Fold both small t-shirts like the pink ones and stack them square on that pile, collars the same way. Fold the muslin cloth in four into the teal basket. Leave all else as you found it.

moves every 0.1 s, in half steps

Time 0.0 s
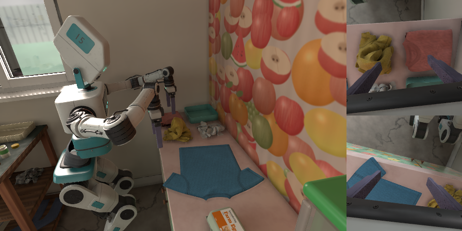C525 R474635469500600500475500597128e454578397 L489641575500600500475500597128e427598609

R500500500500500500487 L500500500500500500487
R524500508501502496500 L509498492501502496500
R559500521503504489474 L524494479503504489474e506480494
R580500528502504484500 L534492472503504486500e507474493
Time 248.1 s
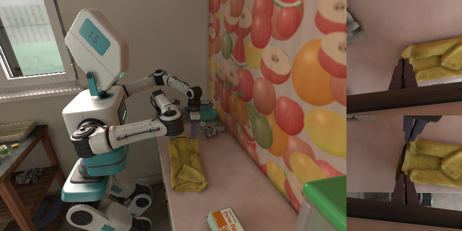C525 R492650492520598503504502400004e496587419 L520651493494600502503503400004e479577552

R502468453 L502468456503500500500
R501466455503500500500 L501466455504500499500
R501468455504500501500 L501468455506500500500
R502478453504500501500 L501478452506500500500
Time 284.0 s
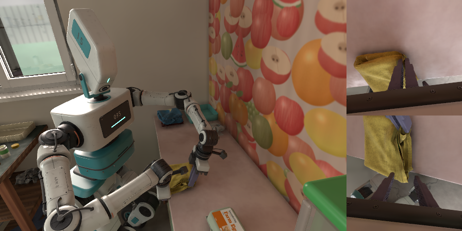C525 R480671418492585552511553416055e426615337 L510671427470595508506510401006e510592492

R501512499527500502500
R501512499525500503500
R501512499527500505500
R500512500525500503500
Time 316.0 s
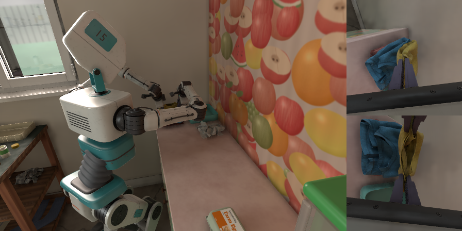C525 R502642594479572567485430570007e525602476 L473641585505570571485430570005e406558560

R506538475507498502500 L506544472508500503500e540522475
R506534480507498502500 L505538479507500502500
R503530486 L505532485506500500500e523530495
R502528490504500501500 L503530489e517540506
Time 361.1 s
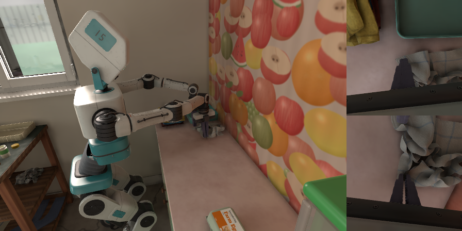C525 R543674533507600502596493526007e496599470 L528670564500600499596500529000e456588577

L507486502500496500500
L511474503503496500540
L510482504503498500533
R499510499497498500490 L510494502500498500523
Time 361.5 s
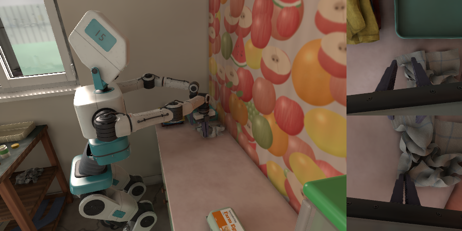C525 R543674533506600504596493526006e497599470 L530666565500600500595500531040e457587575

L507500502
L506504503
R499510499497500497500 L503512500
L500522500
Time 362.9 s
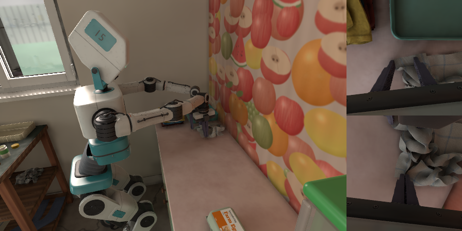C525 R544674533508600502596492526002e497598470 L531674565500600500595500532052e458593573

L501504501
L500506500
L500506500
L500506500
hold
L500508500500500500492
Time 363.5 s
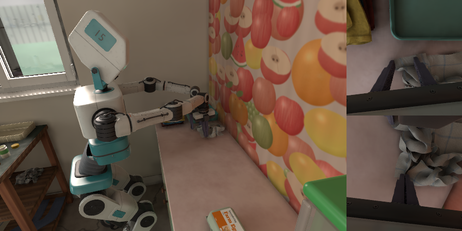C525 R544674533508600502596492526002e497598470 L531675565500600500595500532052e458593573

hold
L500508500
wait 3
L500510500
hold
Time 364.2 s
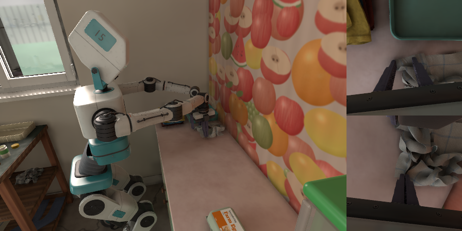C525 R544673533508600502596492526002e497598470 L531675565501600501595499532044e458593573

hold
hold
L499508501499500501492
hold
hold
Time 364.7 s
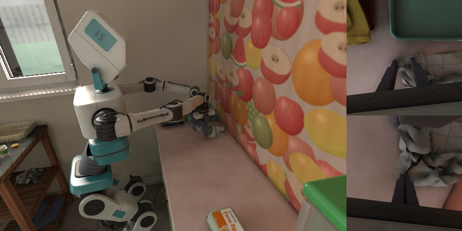C525 R544674533508600502596492526002e497598470 L531675566501600500595499532036e458593573

L499510499
hold
hold
hold
hold
hold
L497508500
hold
hold
L497510500
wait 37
L497510500500500503492
hold
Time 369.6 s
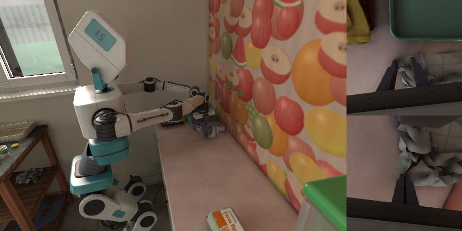C525 R544674533508600502596492526002e497598470 L531675566501600500595499532036e458593573

hold
hold
L497510500500500503497
hold
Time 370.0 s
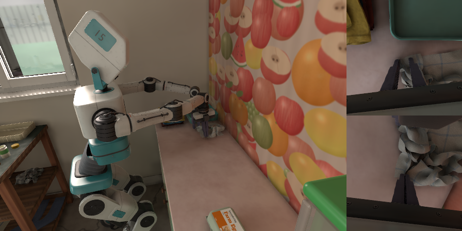C525 R544674533508600502596492526002e497598470 L531675565501600501595499532026e458593573

L497510500499500501494
hold
hold
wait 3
L497510500500500503490
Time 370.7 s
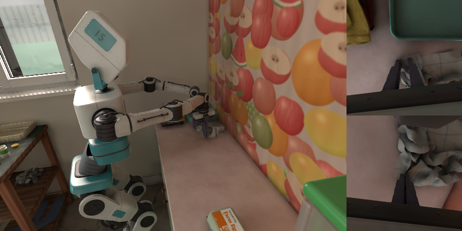C525 R544674533508600502596492526002e497598470 L531675565501600500595499532020e458593574

L497508500500500503490
L497508500500500503490
hold
L500508500499500501494
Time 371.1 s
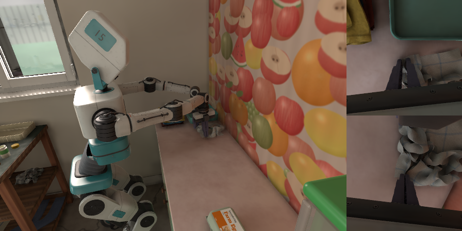C525 R544674533508600502596492526002e497598470 L531675565501600501595499532011e458593573

L500508500499500501494
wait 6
L499506499
hold
L500508500
hold
hold
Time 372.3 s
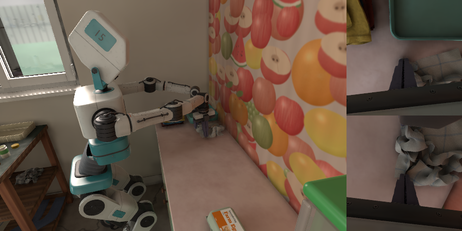C525 R544674533508600502596492526002e497598470 L531675565500600500595500532002e458593573

hold
hold
L500506500
hold
hold
L500508500
hold
hold
hold
L500506500
hold
hold
L500508500
hold
hold
hold
L500506500
hold
hold
L500508500
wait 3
L500506500
hold
hold
L500508500
hold
hold
L500506500
hold
L500508500
hold
hold
L500506500
hold
hold
L500508500
hold
hold
R489500494 L496490499501502499500
R483486488 L492474497500504497500
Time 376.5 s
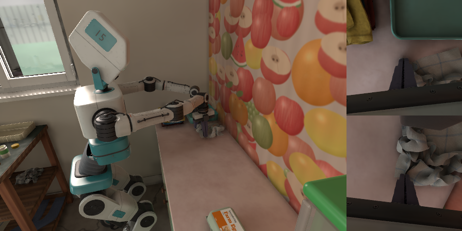C525 R543673533507600502596492526002e497598469 L531673565501600501595499531002e457592574

R486470486 L489462497500504497500
R486462488 L490460496501504496500
R486464488 L492460497501504496500
R486468488 L492464497500504497500
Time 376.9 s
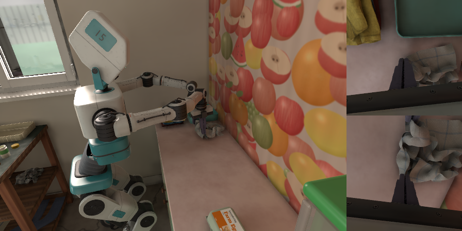C525 R539665530507600502596493526002e501593462 L529664565504600502596495528002e454586580

R492480494 L494480497
L499494499500500500500
hold
R500500500
hold
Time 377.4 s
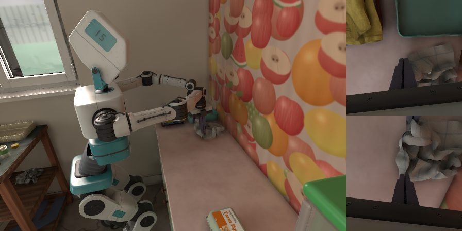C525 R539663529507600502596493526002e502592460 L528662564505600502596495527002e453584581

hold
L499502499
hold
hold
L500500500
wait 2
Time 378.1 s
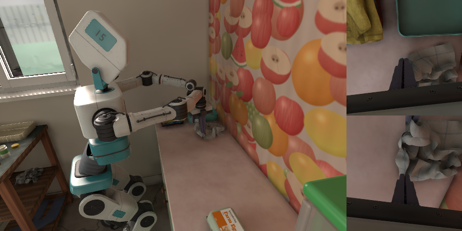C525 R539663529507600502596493526002e502592460 L528663564505600502596495527002e453584581

R495476489501500499500 L493474496500500497500e490476510
R486450477503500497500 L486450494499502496500e481464521
R484436471503502497500 L483440491497502494500e474460525
R485440473504502499500 L483442491497502494500
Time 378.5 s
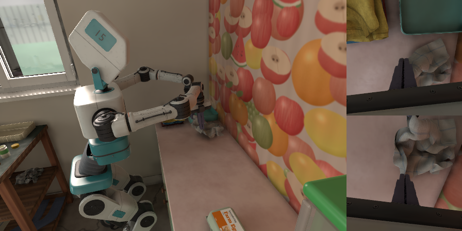C525 R536653525509599504596490525002e505587452 L525652562508600500596492526002e449578585

R486444474 L485442493499502496500
R485442473503500500500 L485442493499502496500
R484440474503500497500 L483444491499502496500
R485442473503502497500 L483444491499502496500
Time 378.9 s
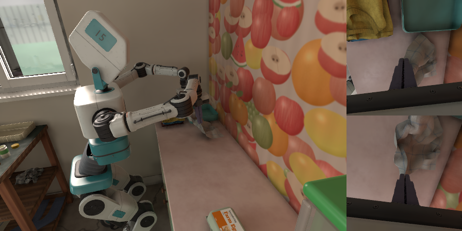C525 R533640519511599507596487525002e506580443 L522639561512599499596488525002e444571589

R485442473503502497500 L485442490499502496500
R485440473 L483442491499502496500e477468508
R482440467503500497500 L480440488499502496500e474466508
R477440461503502497500 L476440487499502496500e476470509
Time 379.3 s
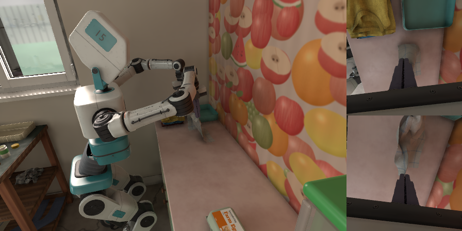C525 R529626512514599509596484524002e506574434 L517626558516599498596485524002e439564591

R475440460503502497500 L475440485499502496500e477472508
R475440460503502497500 L476440487499502496500e477474505
R475440460503502497500 L476438484499504496500e477474502
R477438459503502497500 L475438483499504496500e477474502
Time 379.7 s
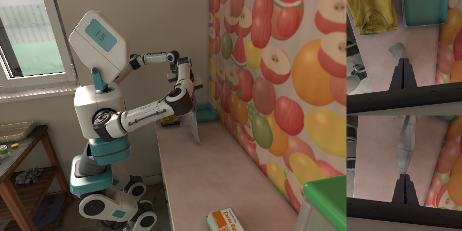C525 R523613503517598512596481522002e504568424 L512612555520598497596481522002e434558593

R477438459503502497500 L473438484499502496500e477474502
R475440460 L475440485497502497500e479476501
R477446464500502497500 L478448488497502497500e483480500
R479454470500502497500 L479454490500504497500e483482500
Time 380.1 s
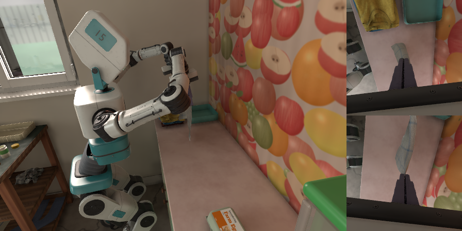C525 R518600494520597513595478520002e501562416 L506600552523597495595478520002e429553593

R479456473500502497500e483476477 L479456490500504497500e484482498
R478456471501502499500e475464471 L480454488500502497500
R478456471503502497500e475466471 L480456488500502497500
R478456471501502496500e475468474 L480456488500502497500
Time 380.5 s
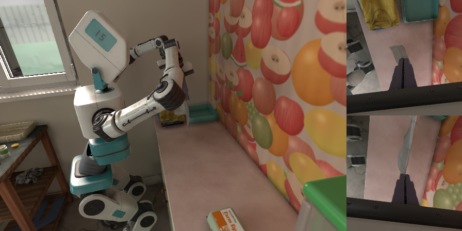C525 R513590488522596515595476518002e497556410 L502590549525597495595476518002e426548592

R479456470500502497500e472466474 L482456490499502496500
R481458471500502497500e476474478 L480458491
R489474483 L487474496500502500500
L497492497500502500500
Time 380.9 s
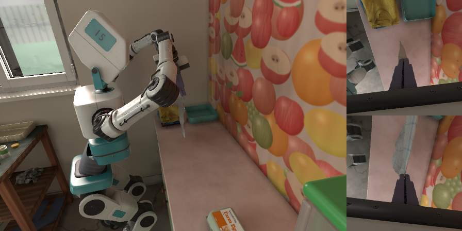C525 R510583483524596515595474517002e492551406 L499582547527596494595474517002e423545592

L501502501
hold
hold
R500500500
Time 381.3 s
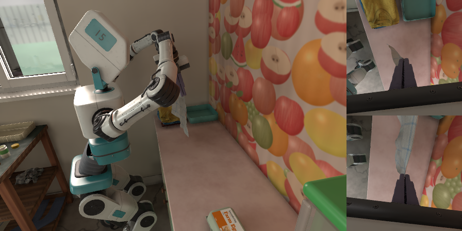C525 R510583483524596515595474517002e492551406 L499583548527596494595474517002e423545592

hold
hold
hold
hold
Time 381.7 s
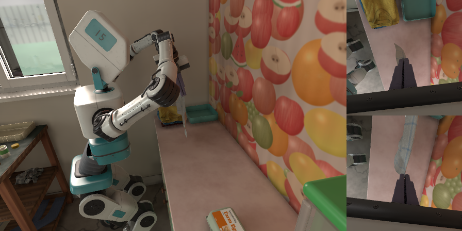C525 R510583484524596515595474518002e492551406 L499583548527596494595474517002e423545592

hold
hold
hold
hold
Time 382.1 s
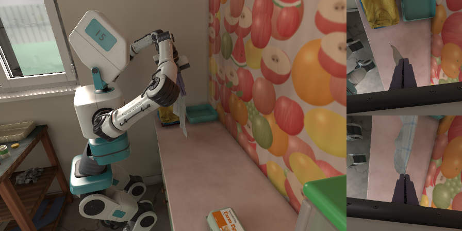C525 R510583484524596515595474518002e492551406 L499583548527596494595474517002e423545592

hold
hold
hold
hold
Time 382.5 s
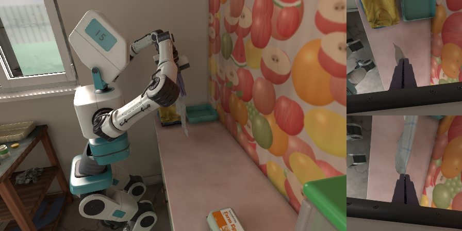C525 R510583484524596515595474518002e492551406 L499583548527596494595474517002e423545592

hold
hold
hold
hold
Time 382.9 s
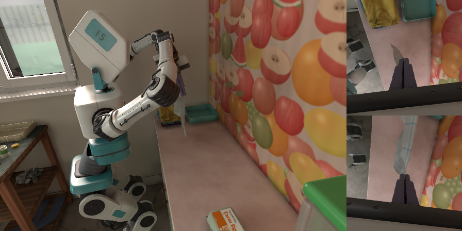C525 R510583484524596515595474518002e492551406 L499583548527596494595474517002e423545592

hold
hold
hold
hold
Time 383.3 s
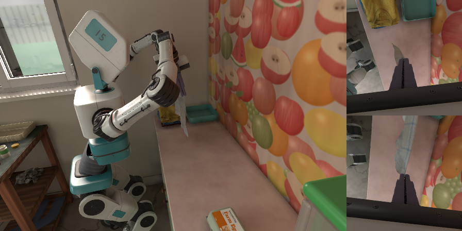C525 R510583484524596515595474518002e492551406 L499583548527596494595474517002e423545592

hold
hold
hold
hold
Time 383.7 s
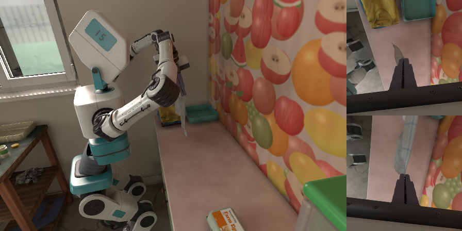C525 R510583484524596515595474518002e492551406 L499583548527596494595474517002e423545592

hold
hold
hold
hold
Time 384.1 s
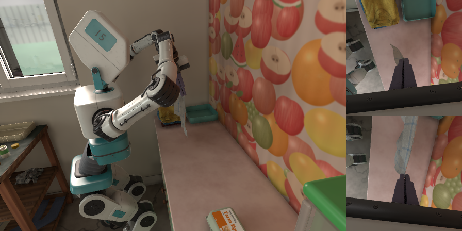C525 R510583484524596515595474518002e492551406 L499583548527596494595474517002e423545592

hold
hold
hold
hold
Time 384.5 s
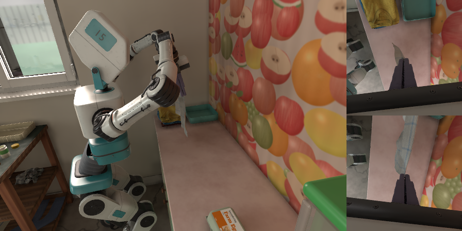C525 R510583484524596515595474518002e492551406 L499583548527596494595474517002e423545592

hold
R483516497500502506500 L484516498499500504500
R466532494498502510500 L468530495498500510500
R462536492498500513500 L461536494498500513500
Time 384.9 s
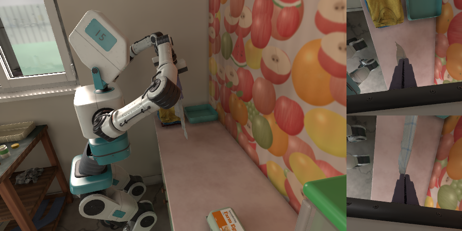C525 R505587483519597514596479517002e493552405 L494587547523597493596479517002e422547593

R462534492498500513500 L462536492498500513500
R462536492498500513500 L463536494498500513500
R463536494498500513500 L462536495498500513500
R463536494498500513500 L461536494497500511500e490508513
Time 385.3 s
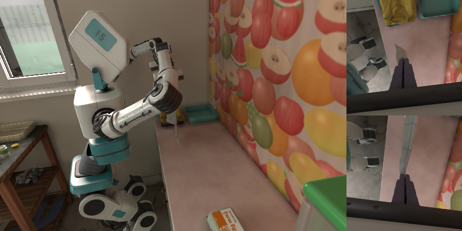C525 R497595481510599513598488517002e494555403 L486595545514599492598488517002e421550596

R462534492497500511500 L462536492497498511500
R462534492497500511500 L463534494498500513500
R468536492498500513500 L465536495498500513500
R483534497498500513500 L482534498498500510500
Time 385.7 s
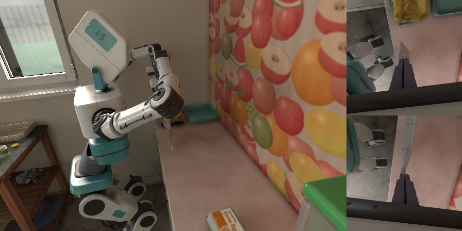C525 R490603480501599511598497517002e495558401 L478603544505599490598496518002e420552599

R500532500498500510500e503510497 L501532501500500508500
R510532502498500507500e504512496 L510532502500500508500
R511530500498500507500 L511530500498500507500
R510530502498500507500 L510530502498500507500
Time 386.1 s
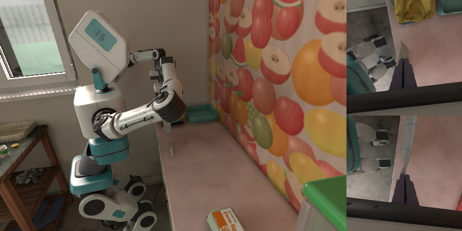C525 R491610480495599510598503517002e496562401 L480610544499599489598503518002e423555599

R513530502498500507500 L511530503498500507500
R525528503498500507500 L525528503498500507500e523508489
R539524506498500507500 L539524506498500507500
R547522508500500506500 L545522509498500507500
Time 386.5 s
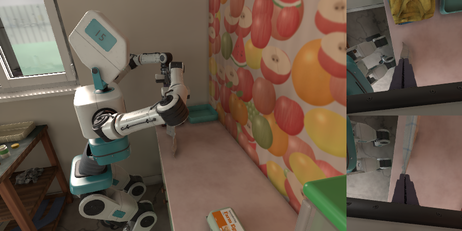C525 R498616481489599509598509517002e499566402 L486616545493599488598509518002e429558597

R547522508500500506500 L546522511498500507500
R545522509498500507500 L547522508500500506500
R545524509497500506500 L545524509500500506500
R545530507 L545530509
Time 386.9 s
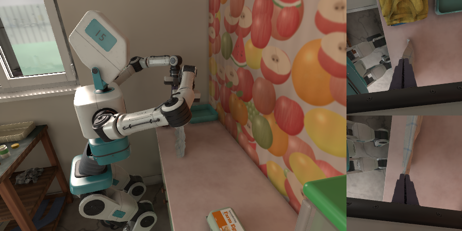C525 R508621483484598508597514517002e501570406 L497621547488598487597514518002e438562592

R545534507 L544534508e529514478
R544536508 L544536508
R544536508e507512513 L545538509
R545538509e507512513 L545538509
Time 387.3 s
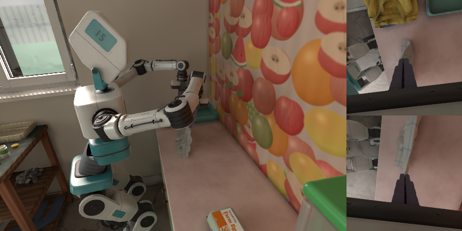C525 R518630485485598508597514517002e503573409 L507630549488598487597514518002e444566587

R544538508e507514513 L544536508
R539534506501500499500 L542534506500500497500
R538532508501500496500 L538534508503500494500
R537532506502502493500 L537532506502500493500
